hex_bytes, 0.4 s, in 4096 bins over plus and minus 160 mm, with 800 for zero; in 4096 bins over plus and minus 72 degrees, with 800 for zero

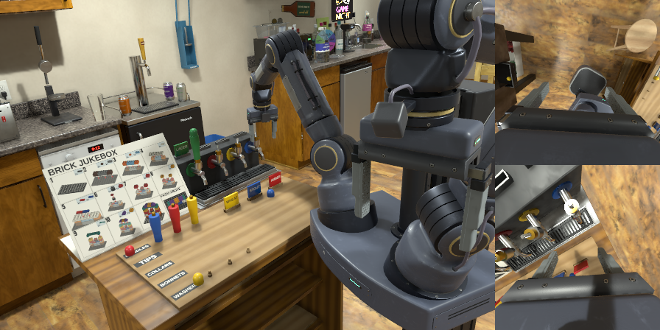R 20 488 1476, -3 99 10, 96 0 28, 78. L 167 246 396, 0 100 0, -73 0 69, 110. Base. Camera 674, -3 38 93, 100 8 0

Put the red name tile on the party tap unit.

36F803AA78418836084AB7FE7FC800800800800000800800800
